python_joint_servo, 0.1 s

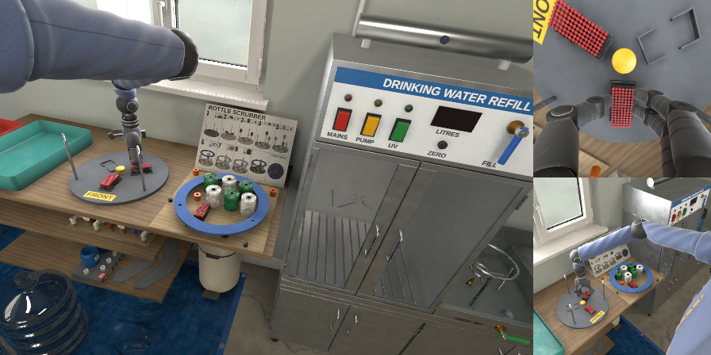R joints 78 21 -106 65 -69 -1 114, 877 -140 55, -3 -1 -100, 93 38 -3, 31, tips 0 -27 176, 15 27 178, -15 27 178. Torso joints 899. Base. Camera -154 -596 760, 82 -8 -57, -1 -99 11
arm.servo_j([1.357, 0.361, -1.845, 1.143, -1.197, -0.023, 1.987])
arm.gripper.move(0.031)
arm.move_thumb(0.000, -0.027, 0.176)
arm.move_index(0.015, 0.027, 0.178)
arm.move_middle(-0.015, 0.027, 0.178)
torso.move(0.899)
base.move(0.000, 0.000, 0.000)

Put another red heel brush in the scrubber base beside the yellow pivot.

arm.servo_j([1.342, 0.381, -1.823, 1.172, -1.182, -0.061, 1.990])
arm.gripper.move(0.016)
arm.move_thumb(0.000, -0.013, 0.172)
arm.move_index(0.015, 0.016, 0.175)
arm.move_middle(-0.015, 0.016, 0.175)
base.move(0.000, 0.000, 0.002)
